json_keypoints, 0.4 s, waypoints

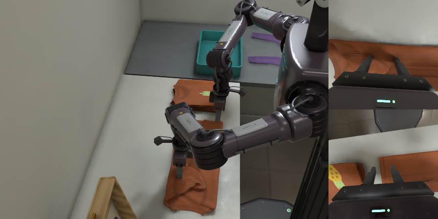R 329 -192 61, 1 0 -100, 1 100 0, 43. L 450 100 30, 0 0 -100, 0 -100 0, 66. Base. Camera 328 1131 1245, 13 -74 -66, -99 -17 -1
{"right": {"points": [327.3, -192.6, 180.7, 328.8, -223.6, 60.6, 329.3, -160.6, 60.8]}, "left": {"points": [450.5, 99.6, 149.7, 450.1, 56.6, 29.6, 450.3, 142.8, 29.7]}, "base": [0.0, 0.0, 0.000]}

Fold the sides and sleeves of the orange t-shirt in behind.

{"right": {"points": [327.3, -192.6, 180.7, 328.8, -223.7, 60.6, 329.3, -160.7, 60.8]}, "left": {"points": [450.2, 99.8, 137.1, 449.8, 56.7, 17.1, 450.1, 142.9, 17.1]}, "base": [0.0, 0.1, 0.000]}
